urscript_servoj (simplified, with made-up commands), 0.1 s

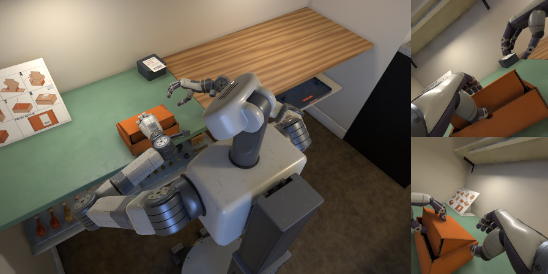R joints 38 44 -37 102 88 -34 -10, 600 -101 992, 21 65 -73, 69 44 58, 42, tips 15 18 124, 21 74 126, 4 75 126, -12 76 122, -27 77 110. L joints 48 33 -74 125 -16 -82 79, 545 50 953, 60 -9 -80, -80 2 -60, 44, tips 16 -20 124, 21 -79 126, 4 -80 125, -12 -82 122, -27 -76 109. Torso joints 683. Base. Camera -243 343 1873, 51 -38 -77, -57 -82 3
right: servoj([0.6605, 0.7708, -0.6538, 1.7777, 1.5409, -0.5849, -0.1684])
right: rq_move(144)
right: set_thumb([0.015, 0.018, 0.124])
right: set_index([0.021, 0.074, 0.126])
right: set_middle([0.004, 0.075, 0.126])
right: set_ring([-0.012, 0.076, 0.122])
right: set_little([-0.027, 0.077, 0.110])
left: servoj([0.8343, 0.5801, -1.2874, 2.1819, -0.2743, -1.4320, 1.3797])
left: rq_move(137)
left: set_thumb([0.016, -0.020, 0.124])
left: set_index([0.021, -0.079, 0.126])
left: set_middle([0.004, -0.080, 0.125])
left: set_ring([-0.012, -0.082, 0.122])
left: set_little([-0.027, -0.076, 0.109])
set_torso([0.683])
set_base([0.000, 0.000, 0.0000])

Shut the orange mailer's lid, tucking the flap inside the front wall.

right: servoj([0.6348, 0.8015, -0.6347, 1.7961, 1.4348, -0.5077, -0.1052])
right: rq_move(166)
right: set_thumb([0.015, 0.022, 0.124])
right: set_index([0.021, 0.070, 0.126])
right: set_middle([0.004, 0.070, 0.126])
right: set_ring([-0.012, 0.071, 0.122])
right: set_little([-0.027, 0.074, 0.110])
left: servoj([0.8664, 0.5576, -1.2235, 2.1922, -0.0720, -1.5071, 1.3205])
left: rq_move(125)
left: set_thumb([0.015, -0.016, 0.124])
left: set_index([0.021, -0.081, 0.126])
left: set_middle([0.004, -0.082, 0.125])
left: set_ring([-0.012, -0.085, 0.122])
left: set_little([-0.027, -0.078, 0.109])
